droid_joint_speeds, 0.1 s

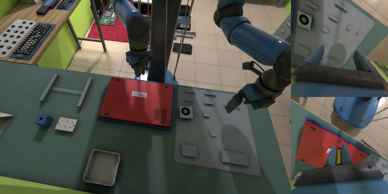R joints -28 -7 111 0 -104 -13, 351 -70 99, 0 0 -100, -66 75 0, 18. L joints 17 11 97 0 -108 0, 479 339 136, 0 0 -100, -30 95 0, 94. Torso joints 787. Base. Camera 794 19 633, -51 -7 -86, -16 99 2

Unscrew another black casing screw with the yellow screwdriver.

[0.02, 0.00, -0.01, 0.03, -0.01, -2.10, 1.00, 0.00, 0.00, 0.00, 0.00, 0.00, 0.00, 0.00, 0.000, 0.000, 0.000, 0.00]
